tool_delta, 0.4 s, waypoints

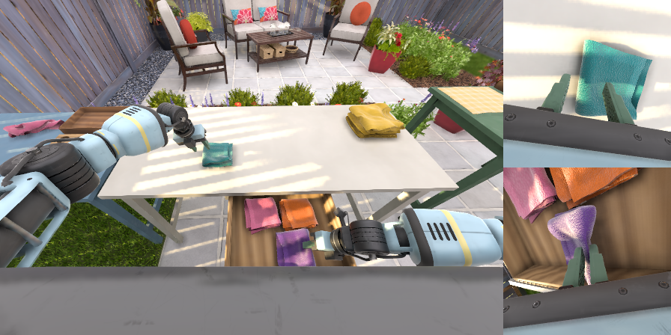R 190 611 152, -43 89 14, 90 43 1, 9. L -217 521 524, 17 95 27, 98 -19 5, 50. Base. Head 0 52. Camera 1361, 0 78 62, 100 0 0

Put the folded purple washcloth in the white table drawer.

R498538510488501499499 L500501499 B500500500 E501500
